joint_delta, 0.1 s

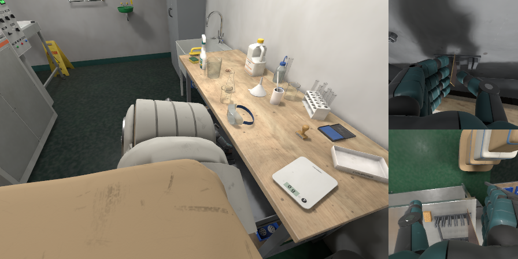R joints 6 64 142 -102 114 142, 289 -337 1108, 0 0 -100, 0 100 0, 156, tips 0 -96 181, 43 93 184, 14 93 184, -14 93 184, -43 93 184. L joints -14 56 41 -49 54 -1, 289 714 819, 65 -21 -73, 15 98 -15, 18, tips 0 23 180, 43 -21 183, 14 -21 183, -14 -21 183, -43 -21 183. Torso joints 656. Camera 27 85 1561, 12 73 -67, 99 -16 0

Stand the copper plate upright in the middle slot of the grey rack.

L491503511505496502501t500501500i500500500m500499500r500499500l500500500
